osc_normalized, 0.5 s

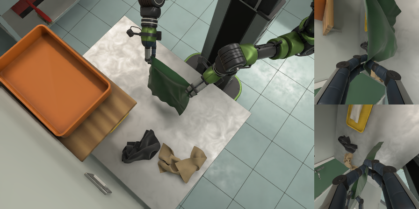R 385 -136 1136, 30 27 -92, -79 -48 -39, 0, tips 0 -4 144, 12 2 147, -12 0 147. L 377 72 1115, 72 -25 -65, -66 5 -75, 0, tips 0 6 145, 12 -4 148, -12 -4 147. Base. Camera 729 210 2141, -21 -19 -96, -66 75 0

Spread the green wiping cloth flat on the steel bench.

[-0.010, 0.002, -0.040, 0.047, 0.083, -0.086, 1.00, 0.000, 0.000, 0.000, 0.000, 0.000, 0.000, 0.000, 0.000, 0.000, 0.008, 0.012, 0.044, 0.090, -0.037, -0.004, 1.00, 0.000, 0.000, 0.000, 0.000, 0.000, 0.000, 0.000, 0.000, 0.000, 0.000, 0.000, 0.000]
